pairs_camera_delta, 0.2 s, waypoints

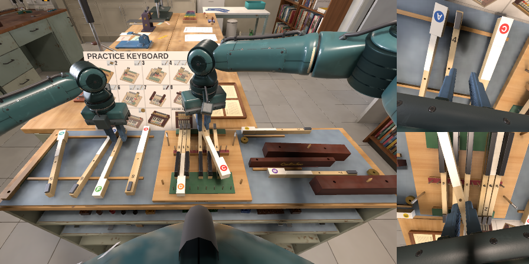R 14 -19 520, 0 69 72, -96 21 -19, 11. L -259 17 547, 0 71 71, 100 -1 0, 24. Base. Head 0 45. Camera 488, 0 -71 -70

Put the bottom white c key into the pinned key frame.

R: position x=-85 y=+20 z=+7 rotation rx=+0.7 ry=+10.8 rz=+11.7 grip=-11 | L: position x=-28 y=+22 z=+22 rotation rx=+0.7 ry=+0.0 rz=+0.0 | base forward=+0 left=+0 turn_left=+0.0 | head pan=+0.1 tilt=+0.0
